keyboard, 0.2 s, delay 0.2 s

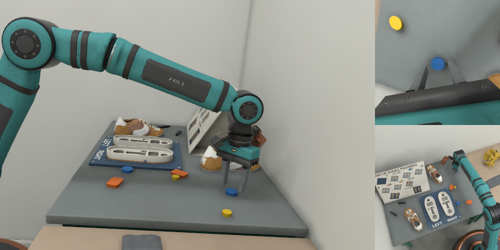R 167 362 804, 0 100 0, -74 0 68, 50. Camera 394, 2 24 97, 99 -10 0

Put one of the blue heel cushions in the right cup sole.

> d1 x40
